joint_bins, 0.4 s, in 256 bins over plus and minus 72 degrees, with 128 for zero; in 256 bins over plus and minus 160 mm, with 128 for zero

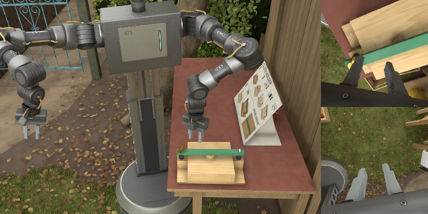R joints 125 62 -134 116 -84 -2 -42, 419 -516 1133, 0 -26 -96, 2 -96 26, 31. L joints 93 22 -122 116 -61 -11 -46, 423 171 979, 0 0 -100, 74 68 0, 40. Torso joints 895. Base. Camera 1477 -125 1968, -80 11 -59, 17 98 -5

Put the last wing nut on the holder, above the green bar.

128 128 128 128 128 128 128 71 129 135 127 129 129 128 144 94 128 128 128 128
